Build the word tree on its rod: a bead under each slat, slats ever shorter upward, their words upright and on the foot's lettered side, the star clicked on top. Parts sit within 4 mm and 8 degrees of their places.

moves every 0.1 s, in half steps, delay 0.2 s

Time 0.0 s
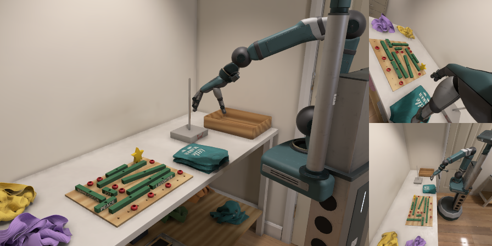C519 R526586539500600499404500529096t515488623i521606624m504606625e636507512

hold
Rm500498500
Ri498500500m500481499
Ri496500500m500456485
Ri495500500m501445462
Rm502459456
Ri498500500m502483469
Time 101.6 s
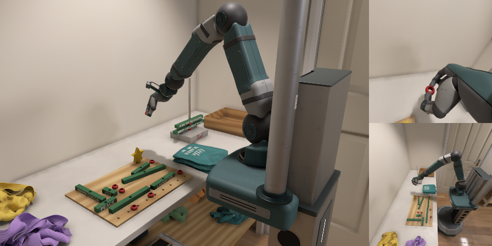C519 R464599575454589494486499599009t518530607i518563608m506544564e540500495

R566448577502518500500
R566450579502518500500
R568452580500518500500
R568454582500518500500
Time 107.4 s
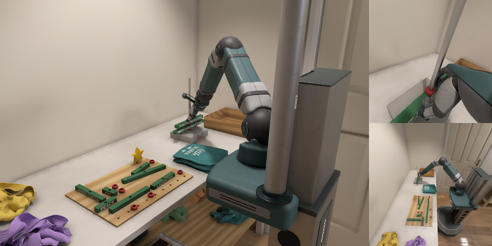C519 R508630637455588514529500596024t517520607i517574608m506543570e543528536

hold
R500490500t499491506i499511509
R500480500t499487513i499510513
R500474500t499489511
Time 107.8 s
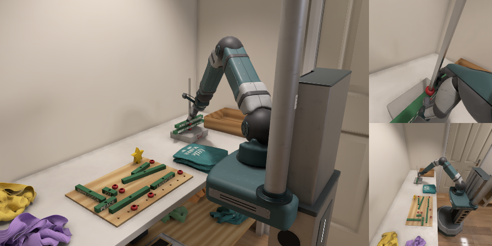C519 R508630637455588514529500596027t516518608i516576610m506543574e543528536

R500478500t498495506i499504505
R500488500i500503501
Rt500500501
R500498500t501499501i500501500
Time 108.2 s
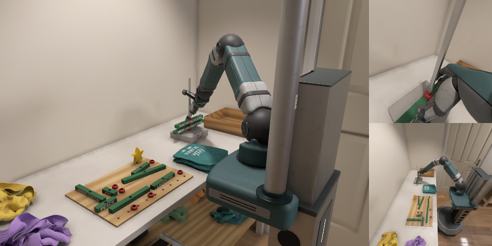C519 R508625637455588514529500596042t514508619i515586621m506543574e544526534

Rt501499500
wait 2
Rt500499501i500501501
Rt500495503i500505503
Rt501490504i500508504
Rt499485503i500512503
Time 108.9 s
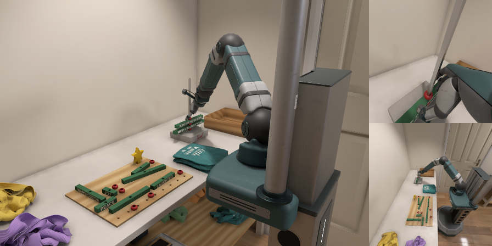C519 R508625637455588514529500596045t515506620i515588621m506543574e544526534

Rt501487501i500510501
Rt500492499i501508499
hold
Ri500502499
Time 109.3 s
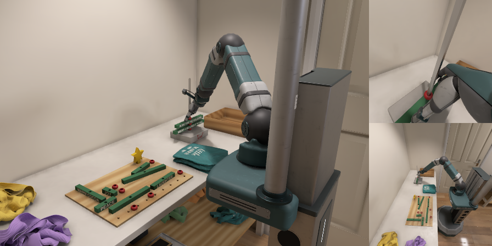C519 R508625637455588514529500596068t516490624i515603625m506543574e544526534

hold
hold
hold
hold
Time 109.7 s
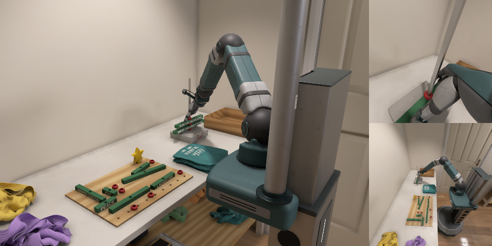C519 R508625637455588514529500596070t516488623i515602625m506543574e544526534

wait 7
R510496487501494494500t499515501i500490500
R522490471500488486500t499517501i500489500
R535482448497476473500t500514501i500489500
R542478429495464461500t500512500i500490500
R537478416490454454500t500514500i500488500
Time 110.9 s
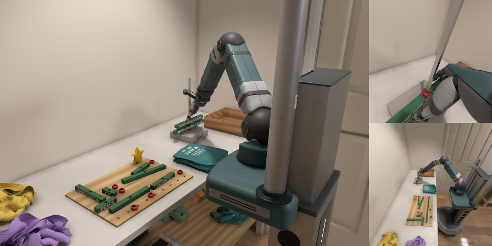C519 R510624634459590512525498597053t515500624i515593626m506543574e545523532

R530482413482448453500t500513500i500489500
R516488413476442452500t500511500i500489500
R503494416474436456500t500509500i500488500
R490498420471434460500t500508500i500489500
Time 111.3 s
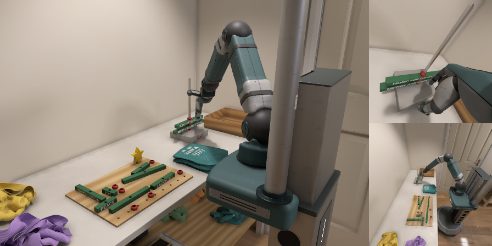C519 R519620615490599495490504599029t515517625i515578626m506543574e548512521

R482500423469432464500t500502500i500494500
R476504426468430468500t500503500i500497500
R469506427470428470500t500502499i500496499
R465510429469426474500t501506498i501492498m500500498
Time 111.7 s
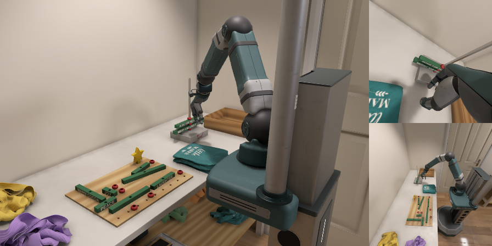C519 R518620598524595479450531581016t515524625i515567626m506543574e545511518

R461512432469426478500t500502500i500498500m500501500
R456514434468426480500t500504499i500496499m500500499
R454516433468426482500t500504499i500497499m500500497
R454516433470424484500t500499501i500503501m500500501
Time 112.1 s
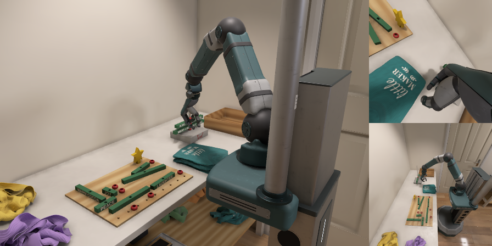C519 R514621585549585480427552545009t516529623i516562625m506543573e540512518

R454516435469424488500i499505501
R452518435469424490500
R452520439469426492500
R454520439469426492500
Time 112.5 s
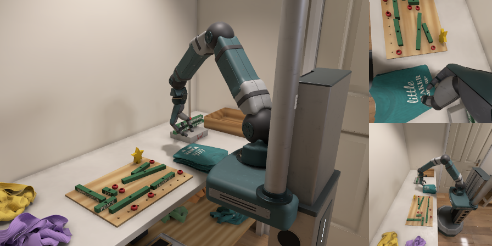C519 R503624570566575497426565483011t515528624i515564625m506543574e528517519

R455520442469426494500
R453520441466426496500
R453520443466426498500
R453522443466428499500
